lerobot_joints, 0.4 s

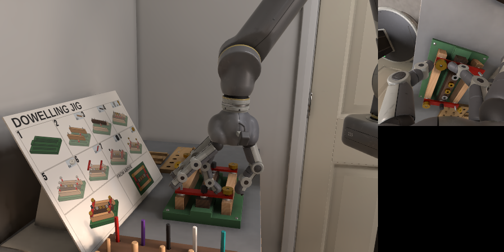R joints -18 24 -17 122 1 38 -7, 513 20 946, 3 -2 -100, 99 -16 4, 30, tips 0 -28 176, 30 124 158, 0 25 178, -30 122 160. Torso joints 798. Base. Camera 743 673 1243, -20 -95 -23, -98 20 2
{"j1.pos": -17.8, "j2.pos": 24.2, "j3.pos": -16.6, "j4.pos": 122.2, "j5.pos": 0.6, "j6.pos": 38.4, "j7.pos": -6.8, "grip.pos": 20, "thumb_x.pos": 0.0, "thumb_y.pos": -28.0, "thumb_z.pos": 176.4, "index_x.pos": 30.3, "index_y.pos": 123.6, "index_z.pos": 157.7, "middle_x.pos": 0.0, "middle_y.pos": 25.5, "middle_z.pos": 177.6, "ring_x.pos": -30.3, "ring_y.pos": 121.9, "ring_z.pos": 159.6, "t1.pos": 798.1, "forward.pos": 0.0, "left.pos": 0.0, "turn_left.pos": 0.0}

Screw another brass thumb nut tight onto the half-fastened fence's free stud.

{"j1.pos": -6.4, "j2.pos": 23.5, "j3.pos": -3.8, "j4.pos": 121.9, "j5.pos": -8.9, "j6.pos": 38.3, "j7.pos": -49.1, "grip.pos": 20, "thumb_x.pos": 0.0, "thumb_y.pos": -27.6, "thumb_z.pos": 176.4, "index_x.pos": 30.3, "index_y.pos": 124.4, "index_z.pos": 156.9, "middle_x.pos": 0.0, "middle_y.pos": 25.1, "middle_z.pos": 177.8, "ring_x.pos": -30.3, "ring_y.pos": 125.3, "ring_z.pos": 156.2, "t1.pos": 798.1, "forward.pos": 0.0, "left.pos": 0.0, "turn_left.pos": 0.0}
